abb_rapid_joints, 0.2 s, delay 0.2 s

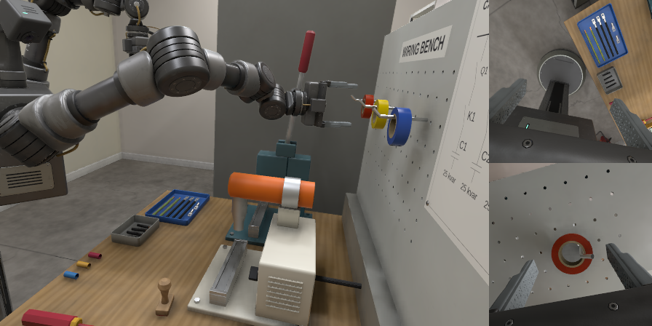R joints -50 139 39 79 -30 -48 53, 775 -552 1307, 84 -55 0, 0 0 100, 90. L joints 166 -6 -125 87 -40 77 -165, 387 -17 1341, 0 0 -100, 0 -100 0, 110. Torso joints 732. Camera 72 -1048 1384, 57 77 -30, 81 -58 5
T_ROB_R: MoveAbsJ [-50.2,138.8,39.5,78.7,-29.7,-48.2,53.5], vmax, fine, tool0;
T_ROB_R: g_MoveTo 90.0;
T_ROB_L: MoveAbsJ [165.9,-6.1,-125.4,86.6,-39.7,77.5,-164.5], vmax, fine, tool0;
T_ROB_L: g_MoveTo 110.0;
Set_torso [731.7];

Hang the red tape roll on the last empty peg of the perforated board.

T_ROB_R: MoveAbsJ [-47.0,135.9,47.1,95.2,-49.7,-58.7,66.1], vmax, fine, tool0;
